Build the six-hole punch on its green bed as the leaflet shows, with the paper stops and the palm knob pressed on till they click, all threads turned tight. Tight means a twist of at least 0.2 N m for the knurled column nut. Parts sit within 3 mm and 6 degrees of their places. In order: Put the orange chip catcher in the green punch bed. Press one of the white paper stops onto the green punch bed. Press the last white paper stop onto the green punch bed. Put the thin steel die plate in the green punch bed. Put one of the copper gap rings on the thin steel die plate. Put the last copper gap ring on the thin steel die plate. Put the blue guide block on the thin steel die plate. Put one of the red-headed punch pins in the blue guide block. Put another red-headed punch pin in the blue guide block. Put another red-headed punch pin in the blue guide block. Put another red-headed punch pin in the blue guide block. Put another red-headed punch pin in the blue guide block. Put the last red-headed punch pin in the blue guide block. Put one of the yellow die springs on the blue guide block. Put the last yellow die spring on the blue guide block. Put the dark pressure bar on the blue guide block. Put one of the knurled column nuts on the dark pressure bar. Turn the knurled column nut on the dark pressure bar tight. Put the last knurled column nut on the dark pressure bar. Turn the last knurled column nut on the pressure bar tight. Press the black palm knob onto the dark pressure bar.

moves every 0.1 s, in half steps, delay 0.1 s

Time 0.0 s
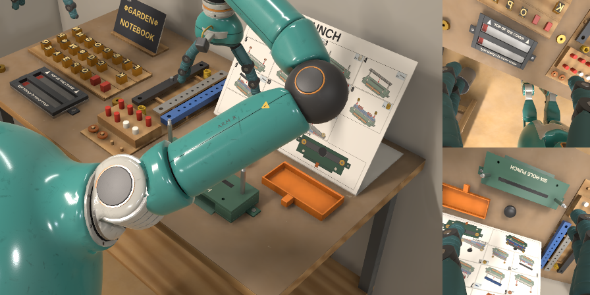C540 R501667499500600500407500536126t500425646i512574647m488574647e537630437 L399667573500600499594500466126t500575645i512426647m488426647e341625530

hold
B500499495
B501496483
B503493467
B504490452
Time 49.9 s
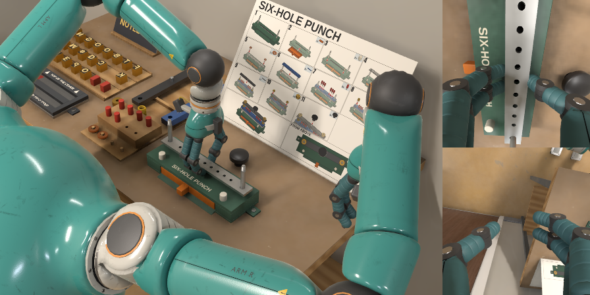C540 R559677416500600499413500550040t500471646i512528646m488528646e540649351 L493717497498600499568503574022t500520645i512482647m488482646e435634536

L500498500500502500500t500502500i500498500m500498500
Lt500503500i500497500m500497500
hold
Lt500501500i500497500m500497500
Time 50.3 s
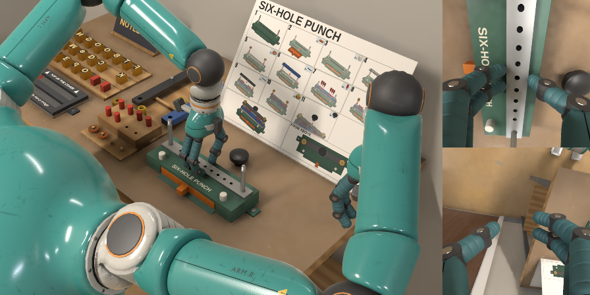C540 R559677416500600499413500550040t500471646i512528646m488528646e540649351 L493717497498600499568502573026t500523645i512479647m488479647e435634536

hold
L500496500t500501500
L497486500
L486472502500502500500
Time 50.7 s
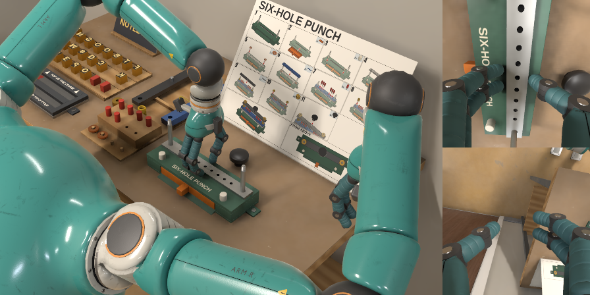C540 R560677416500600499413500550040t500471646i512528646m488528646e540649351 L492716497498600499568503573031t500525645i512477647m488476647e435633536

L460464508500512500500
L432468516500522500500e435474523
L412482521501528498500
L398492523501532498500
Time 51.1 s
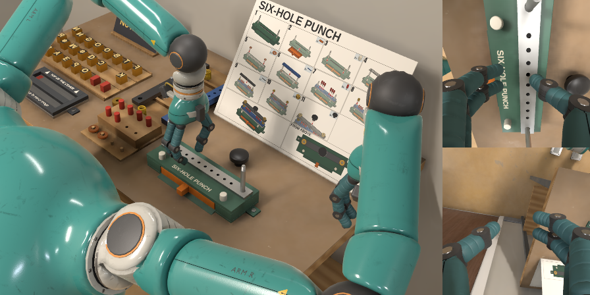C540 R559677416500600499413500550040t500471646i512528646m488528646e540649351 L479710500498600499578502563031t500525645i512476647m488476647e422629541

L394496525500534500500
L398496531500534500500
L400496537500534500500
L403498547500536500500e379522520
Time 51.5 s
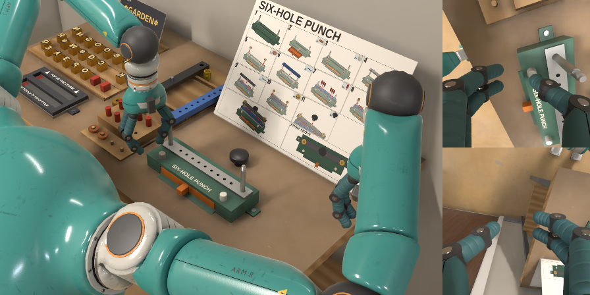C540 R560677416500600499413500550040t500471646i512528646m488528646e540649351 L457709506500600500591500541031t500525645i512476647m488476647e398632548

L408498557500538500500
L417496566502538501500
L425496575500538503500
L432500582500538503500
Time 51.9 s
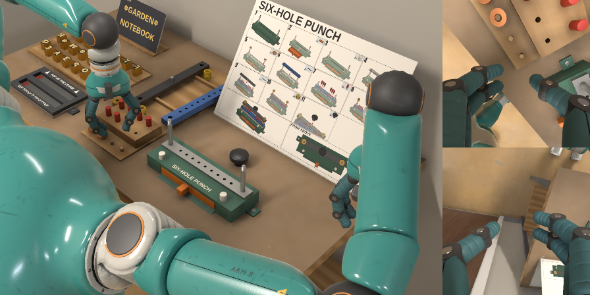C540 R559677416500600499413500550040t500471646i512528646m488528646e540649351 L441708517500600500598500518031t500525645i512476647m488476647e377637549

L436508584500538500500
L444520576500534500500
L459536554502526501500
L477544533502516501500
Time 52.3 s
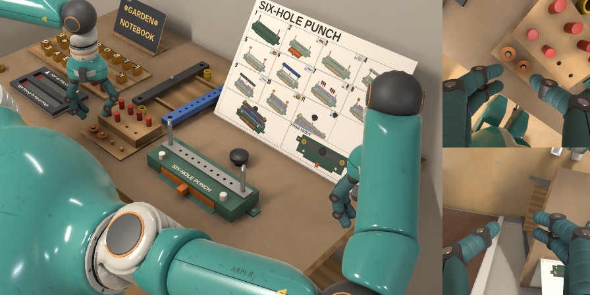C540 R559677416500600499413500550040t500471646i512528646m488528646e540649351 L427711534500600498600500492031t500525645i512476647m488476647e355647545

L491536516502508501500
L498524506
hold
L501502498
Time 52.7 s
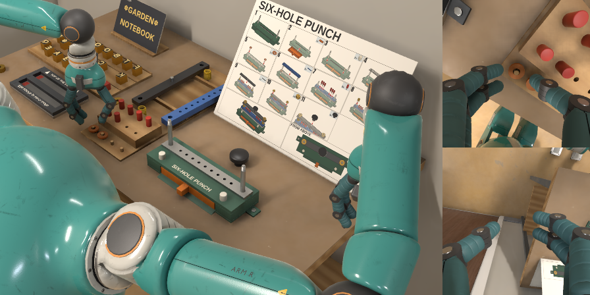C540 R559677416500600499413500550040t500471646i512528646m488528646e540649351 L425718537499600499599501487031t500525645i512476647m488476647e352649544

hold
hold
L501502498t500499501i500501500m500501500
L501504498t500492498i500507498m500507498
L501508498t500497500i500503500m500504500
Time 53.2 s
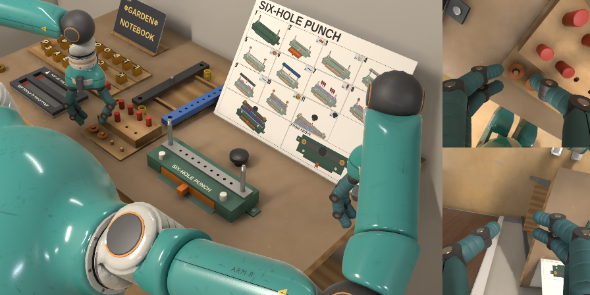C540 R559677416500600499413500550040t500471646i512528646m488528646e540649351 L425718537499600499599500487031t500525645i512476647m488476647e352649544

L501512498t500492497i500507498m500507498
L500520500t500483493i500514495m500514495
L500526500t500501501i500499500m500499500
L500522500m500495502
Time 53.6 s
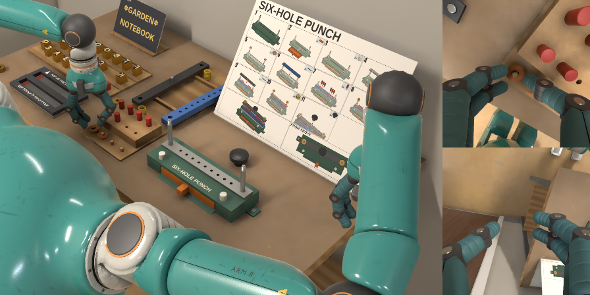C540 R559677416500600499413500550040t500471646i512528646m488528646e540649351 L426721537499600499599501487013t500515643i512485645m488485645e353650544

L500516500i500492503
Lt500506502i500492503m500492503
Lt500502500i500497501m500497501
Lt500502501
